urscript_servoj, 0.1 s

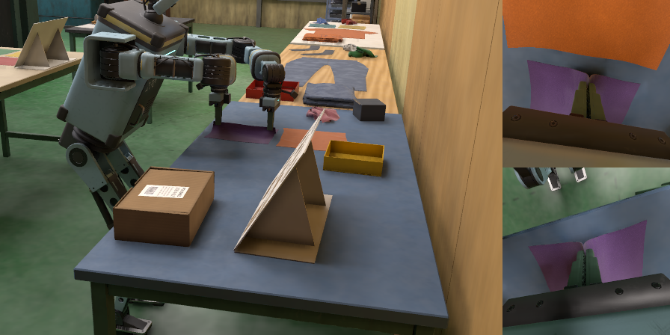R joints 114 -2 -99 104 86 -82 110, 338 86 39, 1 -1 -100, 6 100 -1, 2. L joints 112 19 -95 82 88 -83 -121, 546 69 39, -1 -1 -100, -7 -100 1, 2. Torso joints 417. Base. Camera 823 -2098 662, -15 93 -34, 98 17 3
servoj([1.9831, -0.0289, -1.7302, 1.8165, 1.4953, -1.4350, 1.9149]) # right
rq_move(249) # right
servoj([1.9467, 0.3243, -1.6566, 1.4253, 1.5300, -1.4513, -2.1067]) # left
rq_move(249) # left
set_torso([0.417])
set_base([0.000, 0.000, 0.0000])

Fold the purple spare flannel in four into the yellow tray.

servoj([2.0118, -0.0219, -1.6913, 1.8293, 1.5318, -1.4656, 1.9150]) # right
rq_move(245) # right
servoj([1.9739, 0.3293, -1.6336, 1.4368, 1.5504, -1.4865, -2.1034]) # left
rq_move(244) # left
